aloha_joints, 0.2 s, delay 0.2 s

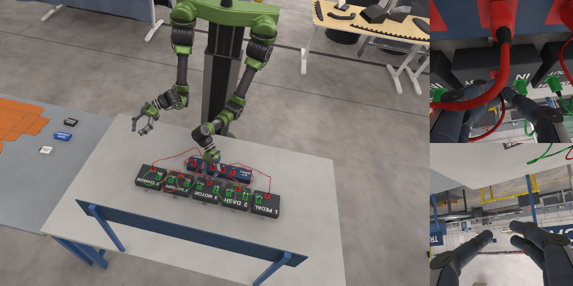R joints -9 19 119 120 87 117, 679 -271 278, 92 -21 -34, 25 97 6, 23, tips 0 -21 146, 12 20 147, -12 19 147. L joints -22 27 83 121 87 110, 727 110 81, 65 11 -75, 6 98 19, 0, tips 0 8 144, 12 -9 145, -12 -6 146. Torso joints 587. Base. Camera 1401 189 1203, -63 -7 -78, -21 97 8
[-0.387, 0.473, 1.454, 2.105, 1.521, 1.925, 0.00, 0.000, 0.008, 0.144, 0.012, -0.009, 0.145, -0.012, -0.006, 0.146, -0.161, 0.340, 2.074, 2.101, 1.522, 2.038, 0.18, 0.000, -0.021, 0.146, 0.012, 0.020, 0.147, -0.012, 0.019, 0.147, 0.587, 0.000, 0.000, 0.000]

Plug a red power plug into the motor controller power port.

[-0.389, 0.472, 1.419, 2.111, 1.513, 1.941, 0.00, 0.000, -0.004, 0.138, 0.012, -0.002, 0.142, -0.012, 0.005, 0.141, -0.160, 0.344, 2.068, 2.102, 1.522, 2.037, 0.18, 0.000, -0.021, 0.145, 0.012, 0.020, 0.147, -0.012, 0.020, 0.146, 0.586, 0.000, 0.000, 0.000]
